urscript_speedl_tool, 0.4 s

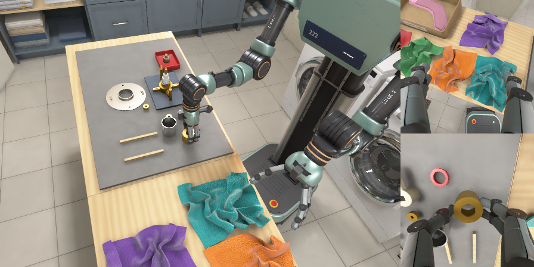R 19 866 693, -1 100 0, 36 0 -93, 41, tips 0 -29 145, 12 29 146, -12 29 146. L 241 665 325, -45 82 -36, -62 0 79, 126, tips 0 75 145, 12 -74 147, -12 -74 147. Base. Camera 933, 6 78 62, 100 -7 0

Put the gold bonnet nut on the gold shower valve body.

speedl(in_tool([0.000, 0.000, -0.005, 0.00, 0.00, 0.00]), a=5) # right
rq_move(202) # right
set_thumb([0.000, 0.000, 0.000]) # right
set_index([0.000, 0.000, 0.000]) # right
set_middle([0.000, 0.000, 0.000]) # right
speedl(in_tool([0.000, 0.000, 0.000, 0.00, 0.00, 0.00]), a=5) # left
rq_move(0) # left
set_thumb([0.000, 0.000, 0.000]) # left
set_index([0.000, 0.000, 0.000]) # left
set_middle([0.000, 0.000, 0.000]) # left
set_base([0.000, 0.000, 0.000])
